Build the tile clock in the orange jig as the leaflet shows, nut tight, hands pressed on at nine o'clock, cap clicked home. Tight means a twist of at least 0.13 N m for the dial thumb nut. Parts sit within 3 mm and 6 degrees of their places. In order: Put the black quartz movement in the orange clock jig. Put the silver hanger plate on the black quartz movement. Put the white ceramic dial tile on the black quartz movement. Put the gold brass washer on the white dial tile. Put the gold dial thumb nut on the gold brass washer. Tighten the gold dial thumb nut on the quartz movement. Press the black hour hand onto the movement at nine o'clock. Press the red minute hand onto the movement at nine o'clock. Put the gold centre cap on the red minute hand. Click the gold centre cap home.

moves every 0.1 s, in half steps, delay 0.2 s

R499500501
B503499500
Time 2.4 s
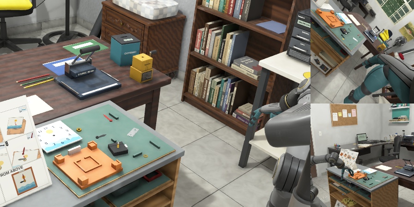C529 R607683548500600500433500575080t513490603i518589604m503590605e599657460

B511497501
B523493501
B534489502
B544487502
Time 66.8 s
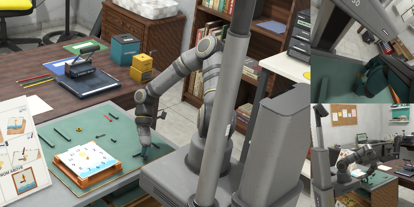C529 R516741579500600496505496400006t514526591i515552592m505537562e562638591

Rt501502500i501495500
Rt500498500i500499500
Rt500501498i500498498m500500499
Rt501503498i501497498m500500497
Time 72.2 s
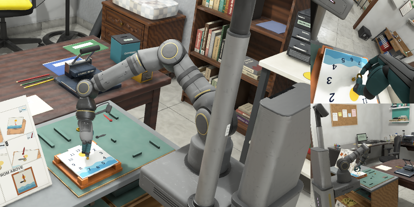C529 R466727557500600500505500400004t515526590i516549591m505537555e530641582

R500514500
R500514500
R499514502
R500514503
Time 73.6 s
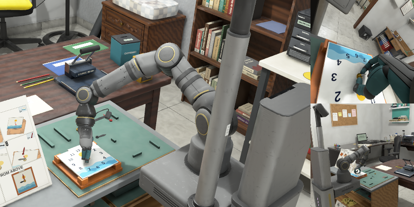C529 R466733557500600500505500400004t515526590i516549592m505537555e528645583

hold
Rt500502499i500498499
Rt500501500i500499500
Rt500499500i500501500
Rt500498500i500502500
Rt500497500i500503500
Rt499494500i499508500m500500503
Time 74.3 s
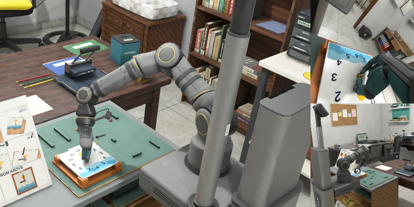C529 R466733557500600500505500400005t515525590i516549592m505537555e528645583

Rt500496500i499508500m500500505
Rt500498500m500500505
Rm500500504
Ri499501500
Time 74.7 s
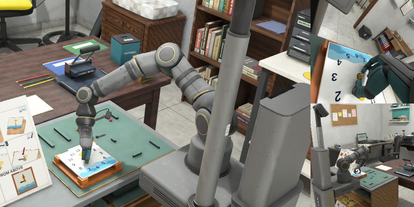C529 R466733557500600500505500400013t514521590i515557592m505537559e528645583

Rm500500502
R500498500
R500490500
R500476500
R500462507501504498500
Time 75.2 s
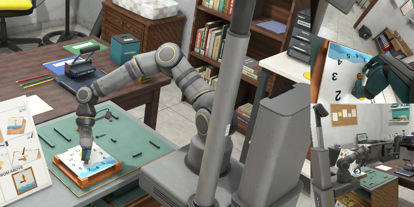C529 R466732557500600500505500400014t514521590i514558591m505536562e528644583

R496454522501510498500
R489458544500522500500
R480470580500538500500
R472484607500552500500
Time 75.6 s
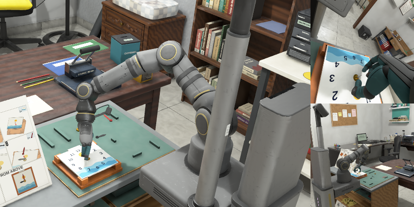C529 R466727558501600500502500400014t514521590i514559591m505536562e530641583

R466494627500560500500
R465498636500564500500
R465500639502566501500
R464498641502568501500
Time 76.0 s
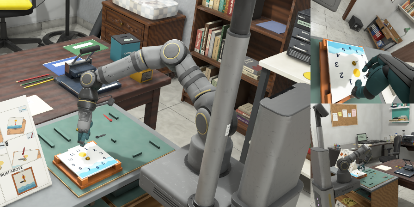C529 R461724574501600500476500403014t514521590i514559591m505536562e533643586

R464500641502568501500
R465508636502566501500
R469530624502566501500
R475552602502560501500
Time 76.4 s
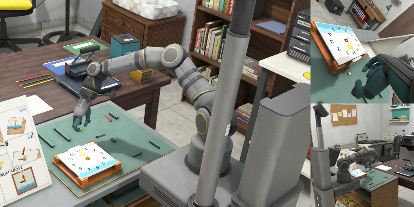C529 R455724596501600500442500418014t514521590i514559591m505536562e532649588

R484568571502550501500
R493564540502536501500
R497546518502522501500
hold
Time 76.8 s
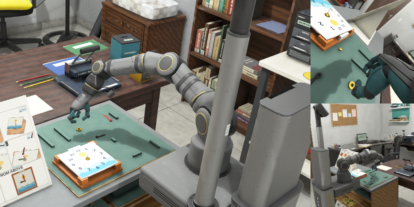C529 R452732612501600500420501440014t514521590i514559592m505536562e531657589

hold
hold
hold
hold
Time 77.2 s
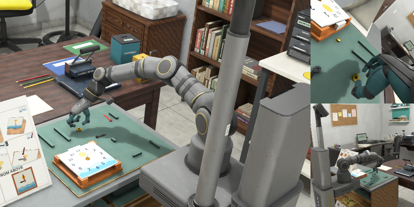C529 R451737613500600500416501446014t514521590i514559592m505536562e531658590

hold
hold
hold
R498498499
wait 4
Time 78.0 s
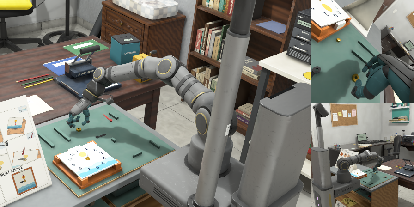C529 R451737613500600501416501446014t514521590i514559592m505536562e531658590

R503502500
R504508498499500502500
R506510499
R503512500
R503512500
R501514498
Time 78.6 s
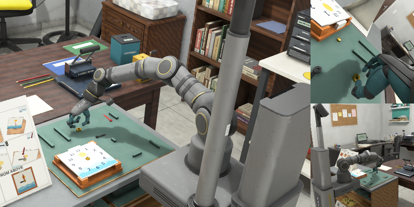C529 R451738613500600500416500446014t514521590i514559591m505536562e531659590

R500512500
R502512501
R502512501
R502512501
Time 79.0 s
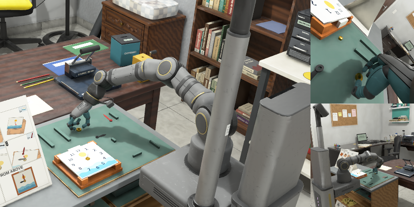C529 R451740612500600500416500446014t514521590i514559591m505536562e531660590

R500510500
hold
R502498501
hold
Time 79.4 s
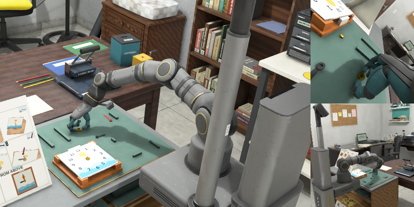C529 R451741612500600500416500446014t514521590i514558591m505536562e531661590

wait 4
R500500500t500503500i500497500
Rt500505500i500495500
Ri501495500
Ri501495500
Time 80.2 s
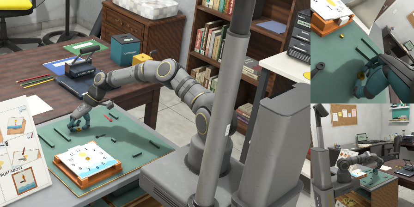C529 R451741613500600500416500446011t514523590i514556591m505536562e531661590

Ri500495500
Rt500498500i500499500
Rt500500499i500498499m500500499
Rt500502498m500500497
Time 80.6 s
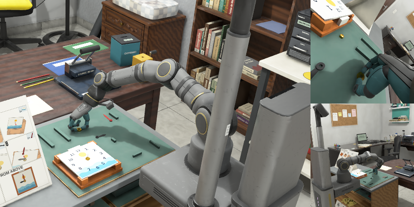C529 R451741612500600500416500446007t514524591i515553592m505536562e531661590

hold
Rt501504499i501496499m500500497
Rm500500497
hold
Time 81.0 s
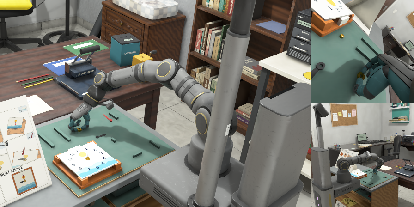C529 R451741613500600500416500446006t514525590i515552591m505537559e531661590

Rm500500497
hold
Rm500500498
R501498498
R501490498498500499500
R501482498
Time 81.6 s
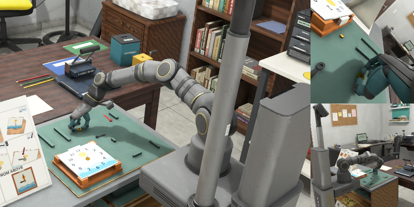C529 R451741613500600500416500446006t515525590i515552591m505537555e531661590

R500474500498496499500
R501466498500486500500
R502456494500468500500
R504446488500450500500
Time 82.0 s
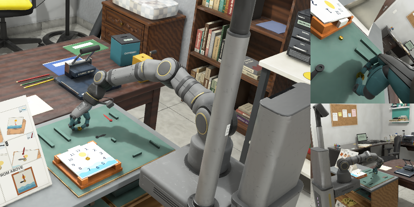C529 R452739612500600499417500445006t515525590i515551591m505537555e531660590

R507440478500434500500
R512440464500422500500
R516448449500416500500
R519458439500414500500
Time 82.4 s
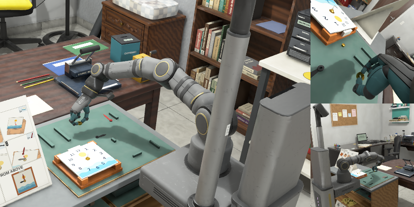C529 R452732611500600500430500428006t515525590i515551591m505537555e528661588

R520472430498414499500
R524484425498414499500
R524492423498414499500
R524496423498412499500
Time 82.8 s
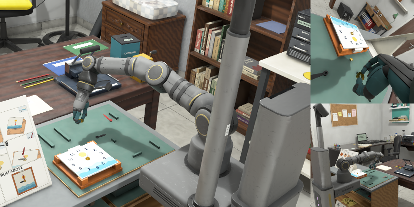C529 R455724601500600500475500403006t515525590i515551591m505537555e521662583

R524496423500412500500
R524498423500412500500
R524498423500414500500
R524498423500414500500
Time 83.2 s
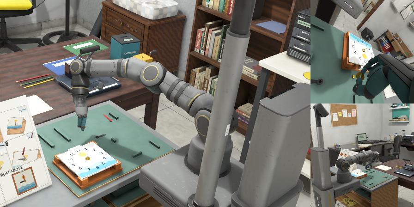C529 R458724588500600500523500403006t515525590i515551591m505537555e517659579

R524498423498414499500
R524496423498414499500
R524496423500414500500
R522496424500414500500
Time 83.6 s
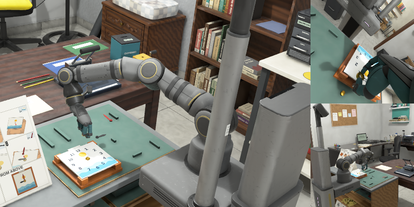C529 R462724576500600500565500424006t515525590i515551591m505537555e514654574

R522498424500414500500
R522500429500418500500
R519506439500430500500
R515510454500446500500
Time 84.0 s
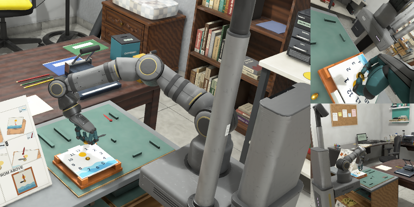C529 R465723564500600500592500462006t515525590i515551591m505537555e512648568

R509508472500466500500
hold
R502502497
hold
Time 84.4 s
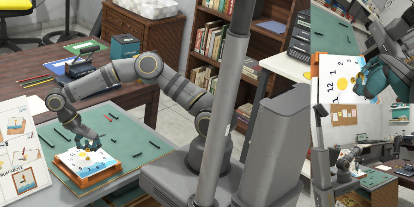C529 R467725557500600500599500489006t515525590i515551591m505537555e511646565

hold
hold
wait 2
R502500501i500496498m500501499
R502504501
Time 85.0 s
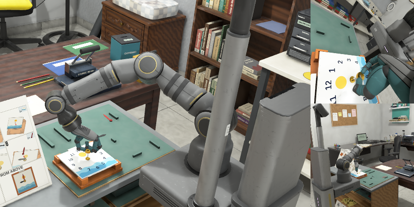C529 R467725556500600500600500491006t515525590i515551591m505537555e511646565

R502508501
R502512501
R500514503
R500514503
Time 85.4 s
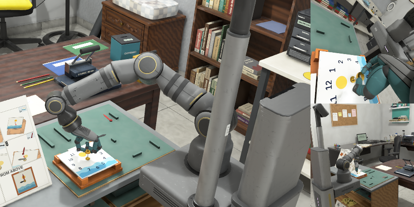C529 R467726556500600500600500491007t515525590i515551591m505538554e511646565

R502514501
R502512501
R502512501
R502514501
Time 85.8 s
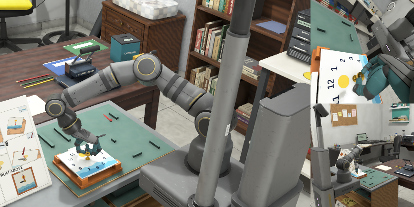C529 R467729556500600500600500491007t515525590i515551591m505538554e510648565

R502514501
R502514501
R502510501
hold
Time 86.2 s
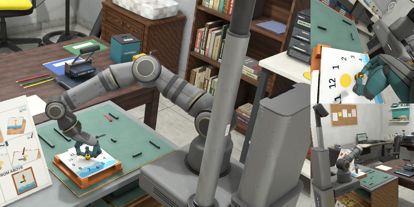C529 R467731556500600500600500491007t515525590i515551591m505538554e510649565

hold
R502498501
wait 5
R502500501500508500500t500504499i501495498
R500500500500516500500t500505499
R499500502500530500500m500500499
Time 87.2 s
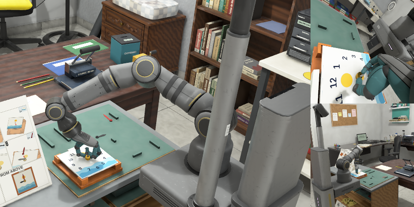C529 R467731556500600500600500491006t515525590i515551591m505538554e510649565

R499500502500542500500
R499500502500564500500i501494497
R499500502500586500500
R497500500498606499500
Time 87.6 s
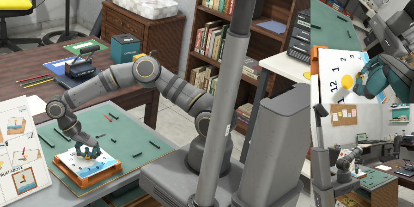C529 R467731556500600500597500474006t515525591i515551591m505538553e511650567

R496500502498618499500
R498500503498624499500
R498500503500628500500
R499500504500628500500
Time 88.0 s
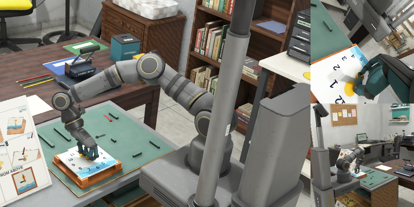C529 R467731556500600500568500427006t515525591i515551591m505538553e517648574

R498500506499628502500
R498500506497628500500
R500500507497628500500
R501500508498630499500
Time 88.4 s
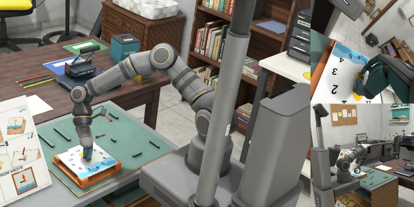C529 R466731557500600500506500400006t515525591i515551591m505538553e528640580

R502502507498628499500
R502502507500628500500
R504500508500628500500
R504500508500628500500
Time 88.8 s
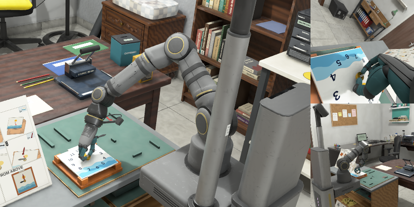C529 R466731557500600499440500420006t515525591i515551591m505538553e538631580

R505500506500628500500
R505500506500628500500e496474469
R506500505500628500500e478482466
R506500505501626498500e461490465
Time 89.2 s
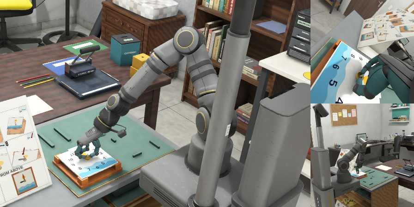C529 R466731557500600499403500477006t515525591i515551591m505538553e541624576

R508502503501626498500e448500466
R508500503501626498500e440512467
R507500500503628500500e433524472
R507500500501628498500
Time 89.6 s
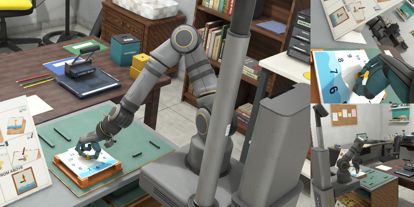C529 R467731558500600499411500545006t515525591i515551591m505538553e534624571

R506500499501628498500
R506500499501628498500
R504500498501628498500
R504500498501626498500
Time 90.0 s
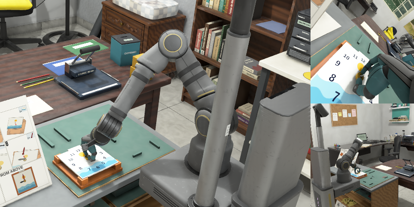C529 R467731558500600499461501592007t515525591i515551591m505538553e524629567

R504500498500626500500e448560489
R502500497500624500500
R502500497500620500500
R502500497500608500500
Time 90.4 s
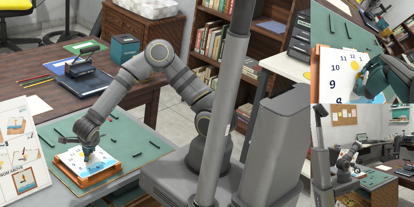C529 R468731557500600500529500596007t514525591i515551591m505538553e515638564

R501500498500590500500t501506497i501495498
R501500498500560500500
hold
hold
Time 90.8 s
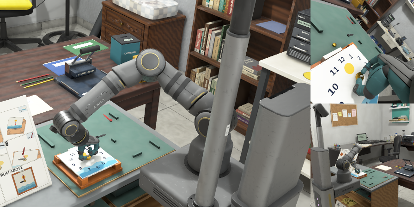C529 R468732557500600500576500565006t515525591i515551591m505538553e511645564

R502500501500504500500
hold
hold
R499500502500496500500t500504498i500497498
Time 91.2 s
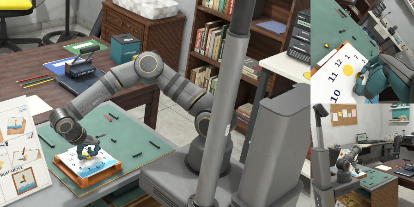C529 R468732557500600500582500557006t515525591i516551591m505538553e511645564

R499500502500490500500t500501500i500499500
R499500502500478500500t500499500i500501500
R500500503500462500500t500498500i500501500
R500498503500440500500t500497500i500502500
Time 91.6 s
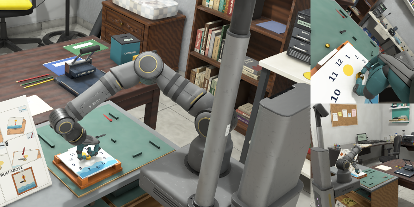C529 R467732557500600500579500561007t515525591i515552592m505538553e511645564

R500496503500418500500t500497501i500502500
R500496503500394500500t499495501i499506500m500500501
R503494502500378500500t499498500m500499505
R503496502500368500500m500500505e551440516
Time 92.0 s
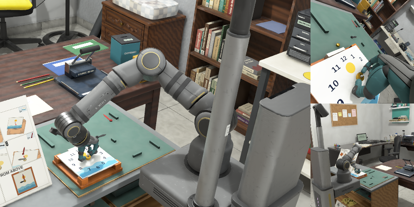C529 R467731557500600500550500587013t515521591i515555592m505538553e513640564

R502496501500362500500m500500505
R502498501500360500500m500500505
R502498501500360500500
R502500501501360498500e577452524
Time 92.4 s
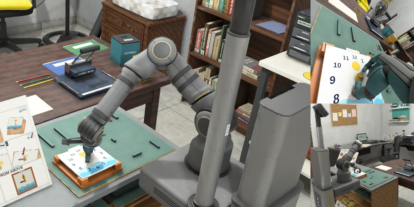C529 R467731558500600500479500598015t514520591i514559592m505537560e522630566

R502500501501360498500m500500501
R502500501500360500500
R502498501498360499500e571486536
R502498501498360499500
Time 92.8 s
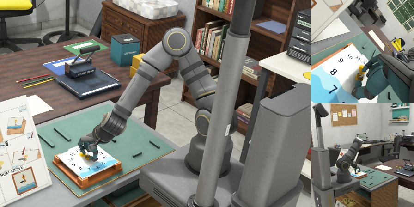C529 R467731558500600500417500556015t514520591i514559592m505537562e534623570

R500498503500360500500
R500500503500360500500
R499500504500360500500
R499500504498360499500
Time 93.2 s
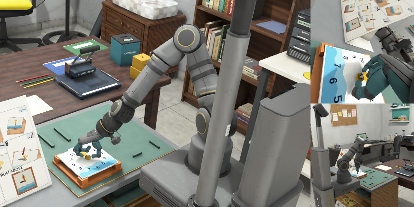C529 R467731557500600500401500483015t514520591i514559592m505537562e541624575

R500500503498360499500
R502500501498360499500
R504500501498360499500e439562511
R504500501500360500500
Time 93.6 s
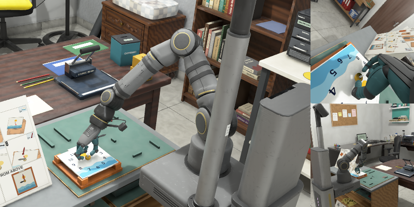C529 R466731557500600500441500419015t514520591i514559592m505537562e537631580

R504498498500360500500
R504498498501360498500
R504498498500362497500
R504500498500362497500
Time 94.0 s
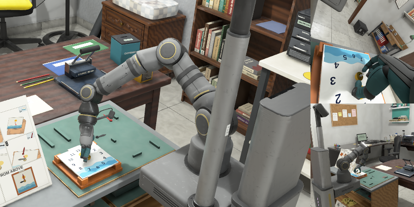C529 R466731557499600500514500401015t514520591i514559592m505537562e526641579

R503500500501362498500
R503500500501366498500
R503500500501372498500
R504500498501388498500
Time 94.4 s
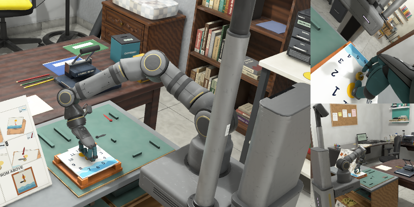C529 R467731557499600500578500437015t514520591i514559592m505537562e514649572

R503500500501408498500
R503500500500440500500
hold
R502500501500488500500
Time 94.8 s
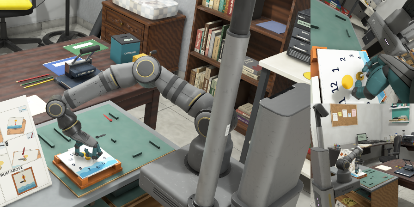C529 R467731557500600500599500486015t514520591i514559592m505537562e510650566

hold
hold
hold
hold
R502498501500502500500t501503500i500497500
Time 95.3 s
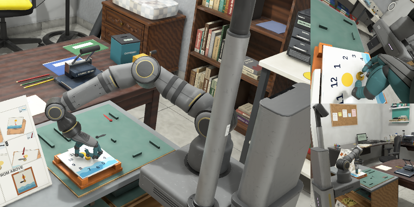C529 R467731557500600500600500491015t514520591i514559592m505537562e510650565

R503500502500504500500t501505500i501495500
R503500502500510500500i501495500
R502500501500516500500i500495500
R502498501500526500500t500502500i500495500
R500498500500540500500t499497500i500495500
R500498500499564502500t500499499i500499499
